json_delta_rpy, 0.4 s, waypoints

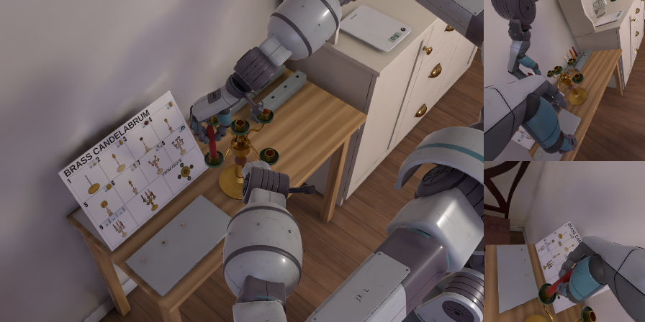R 650 216 320, 2 0 -100, 71 71 1, 7, tips 22 43 153, 30 74 154, 6 67 154. L 416 290 320, 0 0 -100, -82 57 0, 65, tips 22 -15 153, 30 -100 155, 5 -100 155. Base. Camera -68 888 1485, 41 -45 -79, -75 -67 -1

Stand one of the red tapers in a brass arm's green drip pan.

{"right": {"position": {"x": -1.0, "y": -0.3, "z": -14.3}, "rotation": {"roll": -0.1, "pitch": 0.1, "yaw": 0.0}, "grip": 0.00, "thumb": {"thumb_x": 1.0, "thumb_y": 13.7, "thumb_z": -3.9}, "index": {"index_x": -0.3, "index_y": -8.2, "index_z": -2.8}, "middle": {"middle_x": 0.4, "middle_y": -4.6, "middle_z": -1.9}}, "left": {"position": {"x": 0.6, "y": 0.2, "z": 0.3}, "thumb": {"thumb_x": -0.1, "thumb_y": 0.2, "thumb_z": 0.0}, "index": {"index_x": 0.0, "index_y": -0.2, "index_z": 0.0}}}
